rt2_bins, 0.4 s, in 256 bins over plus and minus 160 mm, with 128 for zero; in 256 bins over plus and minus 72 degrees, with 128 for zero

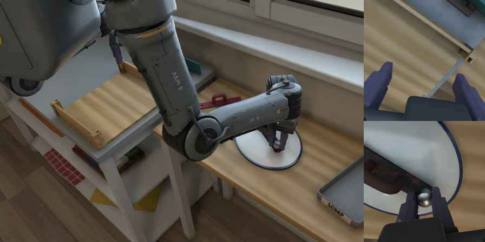R 326 -444 835, 0 0 -100, -11 -99 0, 24. L 454 92 982, 0 0 -100, 0 -100 0, 94. Base. Camera -420 -546 1643, 64 36 -68, 37 -92 -14

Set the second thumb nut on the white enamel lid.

0 128 128 128 128 128 211 254 128 128 128 128 128 128 0 128 128 128
